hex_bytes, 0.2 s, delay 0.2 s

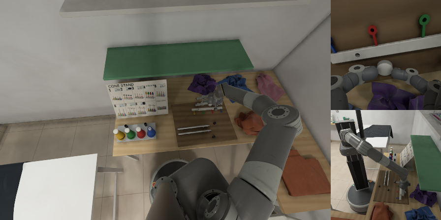R 381 957 524, 2 99 17, -99 -1 16, 23, tips 0 -27 158, 30 115 165, 0 20 160, -30 111 168. Base. Head 59 64. Camera 977, 0 90 44, 100 0 0

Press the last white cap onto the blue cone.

7FC8097E3800800800F248008008008007EB812800800800800800800800800800800800
